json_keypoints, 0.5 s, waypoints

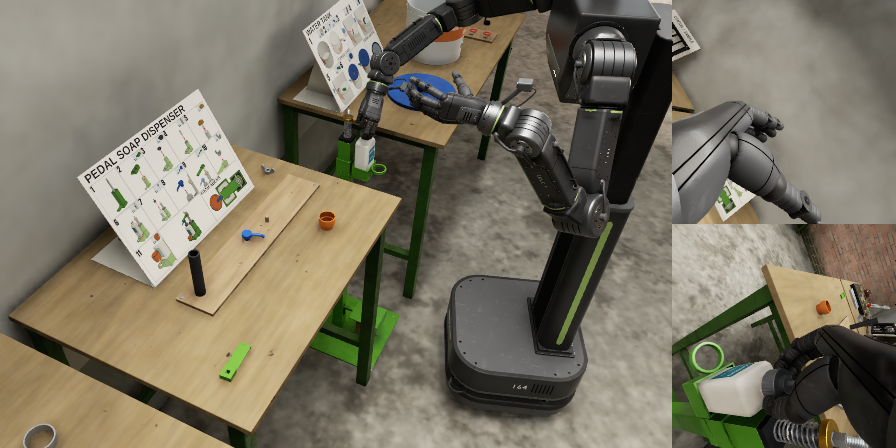R 567 -97 911, 28 -2 -96, -3 100 -2, 26, tips 13 20 104, 20 58 105, 5 58 105, -8 33 53, -18 33 48. L 428 367 1350, 55 -82 16, -83 -56 -6, 81, tips 13 10 103, 18 -89 104, 3 -89 105, -11 -90 102, -24 -88 86. Base. Camera 512 1450 1934, 6 -74 -67, -99 -11 3
{"right": {"points": [532.5, -95.4, 1025.8, 567.2, -120.3, 911.4, 566.1, -74.5, 910.3], "thumb": [13.0, 19.7, 104.0], "index": [19.9, 58.4, 104.8], "middle": [4.9, 57.9, 105.3], "ring": [-8.2, 33.4, 53.3], "little": [-17.9, 32.8, 48.4]}, "left": {"points": [362.9, 465.3, 1330.7, 386.8, 338.4, 1347.1, 469.9, 394.8, 1353.2], "thumb": [12.6, 10.3, 103.3], "index": [17.8, -89.0, 104.3], "middle": [3.3, -89.5, 105.3], "ring": [-10.6, -90.1, 102.1], "little": [-23.7, -87.9, 85.7]}, "base": [0.0, 0.0, 0.000]}

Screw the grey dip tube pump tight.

{"right": {"points": [541.7, -69.7, 1025.9, 554.7, -105.8, 911.2, 576.4, -83.8, 910.9], "thumb": [15.5, 42.3, 97.2], "index": [18.4, 48.6, 102.1], "middle": [4.4, 46.1, 101.3], "ring": [-8.2, 33.4, 50.7], "little": [-17.4, 32.8, 45.5]}, "left": {"points": [363.6, 465.9, 1330.5, 387.6, 339.1, 1346.8, 470.7, 395.5, 1352.8]}, "base": [0.0, -0.1, 0.000]}
